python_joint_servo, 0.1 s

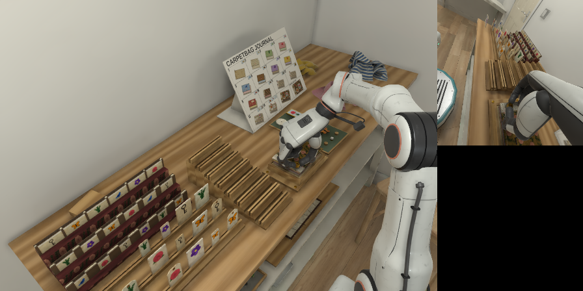R joints 50 14 99 7 96 -145, 448 -273 864, 0 0 -100, 57 82 0, 0, tips 25 50 154, 26 83 157, 9 62 104, -14 57 93, -30 56 83. Torso joints 326. Base. Camera 92 474 1634, 52 -56 -65, -75 -66 -3
arm.servo_j([0.874, 0.237, 1.736, 0.114, 1.684, -2.537])
arm.gripper.move(0.000)
arm.move_thumb(0.025, 0.050, 0.154)
arm.move_index(0.026, 0.083, 0.157)
arm.move_middle(0.009, 0.062, 0.104)
arm.move_ring(-0.014, 0.057, 0.093)
arm.move_little(-0.030, 0.056, 0.083)
torso.move(0.326)
base.move(0.000, 0.000, 0.000)

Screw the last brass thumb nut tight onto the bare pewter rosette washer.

arm.servo_j([0.888, 0.193, 1.792, 0.184, 1.589, -2.416])
arm.move_thumb(0.025, 0.059, 0.150)
arm.move_index(0.027, 0.072, 0.152)
arm.move_middle(0.009, 0.062, 0.099)
arm.move_ring(-0.014, 0.057, 0.089)
arm.move_little(-0.029, 0.057, 0.079)
